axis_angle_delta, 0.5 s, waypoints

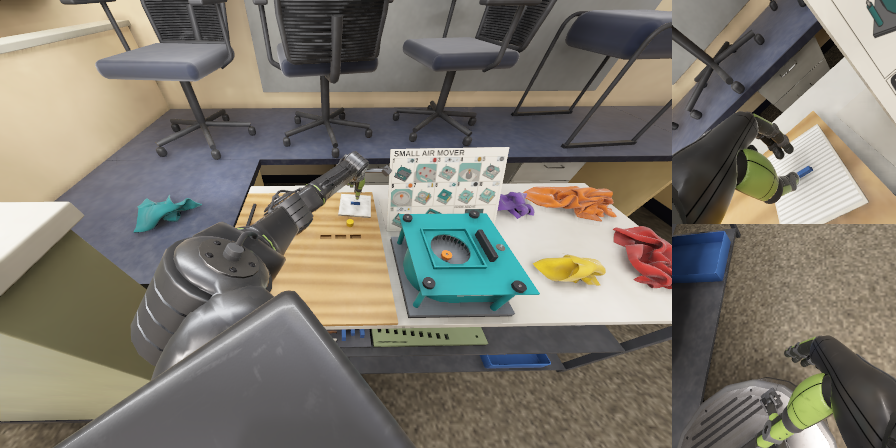R 141 -259 501, 16 70 -69, 54 -65 -53, 96, tips 15 -12 123, 21 106 124, 4 106 125, -13 107 122, -28 104 102. L 599 560 842, 1 0 -100, -72 -69 0, 24, tips 15 -27 124, 23 -66 126, 6 -66 125, -10 -40 66, -21 -39 60. Base. Head 50 47. Camera 72 63 1425, 44 53 -73, 77 -64 0

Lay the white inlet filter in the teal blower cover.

right position: 0.0 0.0 0.0; rotation: 0.97 0.24 -0.03 0.1; thumb: 0.0 0.0 0.0; index: 0.0 0.0 0.0; middle: 0.0 0.0 0.0; ring: 0.0 0.0 0.0; little: 0.0 0.0 0.0
left position: -0.6 0.1 -2.1; rotation: 1.00 0.07 0.01 0.7; gripper: 2.4; thumb: 0.0 0.0 0.0; index: 0.0 0.1 -0.1; ring: 0.0 0.0 -0.1; little: 0.0 0.0 0.0
base: 0.0 0.0 0.0
